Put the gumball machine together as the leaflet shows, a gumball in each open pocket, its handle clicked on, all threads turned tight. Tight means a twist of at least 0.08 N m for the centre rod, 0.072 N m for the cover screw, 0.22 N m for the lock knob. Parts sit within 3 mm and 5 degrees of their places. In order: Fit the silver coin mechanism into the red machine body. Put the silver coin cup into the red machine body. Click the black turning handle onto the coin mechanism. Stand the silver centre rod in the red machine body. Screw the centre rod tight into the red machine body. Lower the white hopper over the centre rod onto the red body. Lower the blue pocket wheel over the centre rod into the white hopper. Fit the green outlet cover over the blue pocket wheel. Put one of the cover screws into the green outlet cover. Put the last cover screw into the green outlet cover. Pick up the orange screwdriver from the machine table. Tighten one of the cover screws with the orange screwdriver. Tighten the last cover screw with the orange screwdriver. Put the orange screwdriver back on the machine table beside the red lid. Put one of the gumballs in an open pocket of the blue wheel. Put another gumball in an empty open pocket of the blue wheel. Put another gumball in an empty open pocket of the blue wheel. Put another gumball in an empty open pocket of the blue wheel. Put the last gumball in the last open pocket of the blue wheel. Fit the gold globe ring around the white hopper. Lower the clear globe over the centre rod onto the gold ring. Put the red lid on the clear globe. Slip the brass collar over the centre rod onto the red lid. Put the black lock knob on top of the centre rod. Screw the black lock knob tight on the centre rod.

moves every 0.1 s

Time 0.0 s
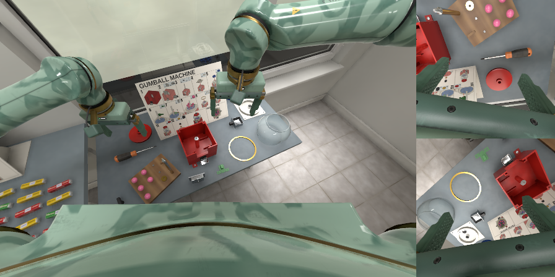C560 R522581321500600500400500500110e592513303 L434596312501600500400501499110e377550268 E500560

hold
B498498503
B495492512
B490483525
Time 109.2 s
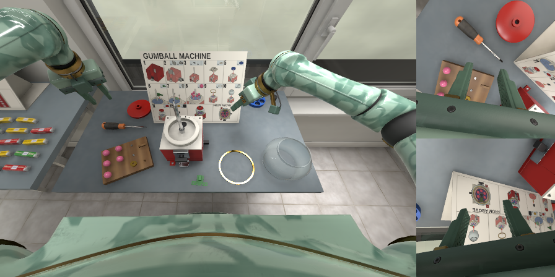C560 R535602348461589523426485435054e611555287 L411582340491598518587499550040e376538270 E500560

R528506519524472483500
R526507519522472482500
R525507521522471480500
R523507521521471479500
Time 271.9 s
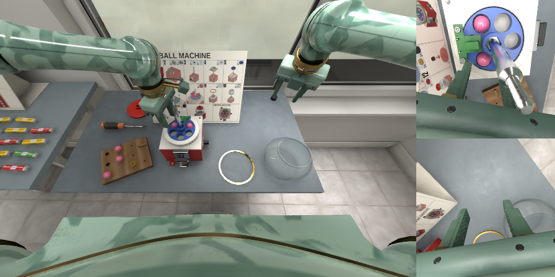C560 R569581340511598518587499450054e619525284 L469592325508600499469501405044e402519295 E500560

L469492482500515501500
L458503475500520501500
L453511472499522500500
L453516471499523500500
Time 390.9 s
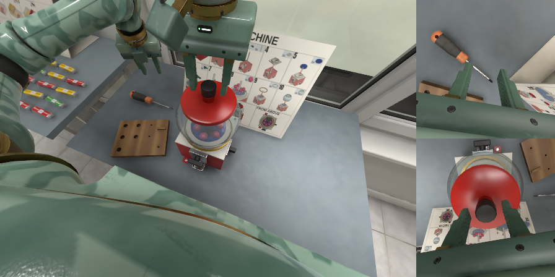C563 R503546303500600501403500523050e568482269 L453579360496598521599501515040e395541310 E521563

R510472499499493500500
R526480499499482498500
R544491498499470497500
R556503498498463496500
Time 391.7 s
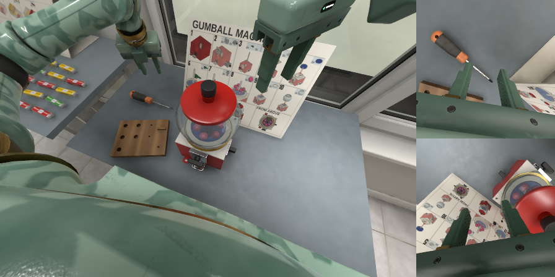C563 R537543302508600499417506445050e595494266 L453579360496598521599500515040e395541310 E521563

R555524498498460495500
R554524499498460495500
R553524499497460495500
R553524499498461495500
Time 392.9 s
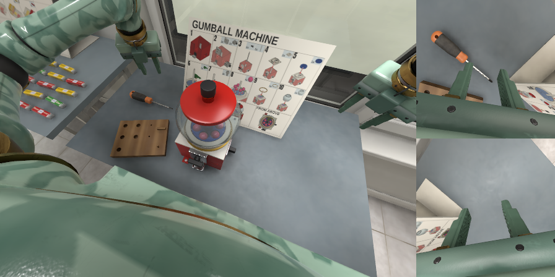C563 R598571302516598511555501417050e629540238 L453579359496598521599501515040e395541310 E521563

hold
R501500500500499499500
hold
hold
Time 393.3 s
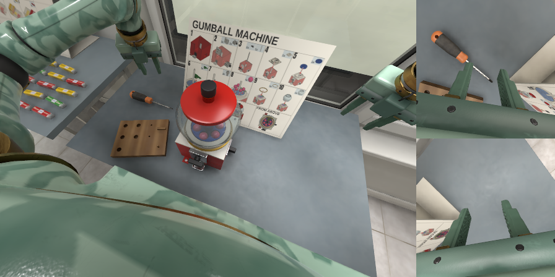C563 R601573302517598513562500422050e629542237 L453579360496598521599501515040e395541310 E521563

hold
hold
hold
hold
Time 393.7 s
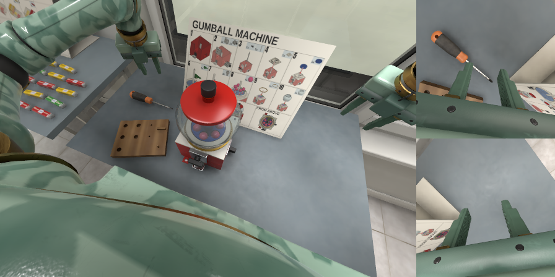C563 R601573302517598513562500422050e629542237 L453579360496598521599501515040e395541310 E521563

hold
hold
hold
hold
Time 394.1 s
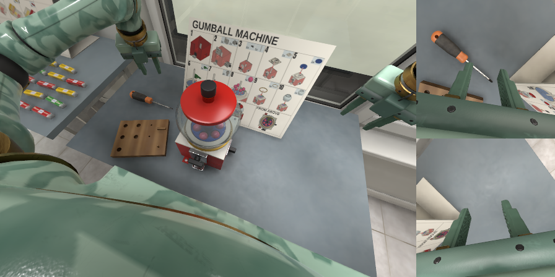C563 R601573302517598513562500422050e629542237 L453579360496598521599501515040e395541310 E521563

done
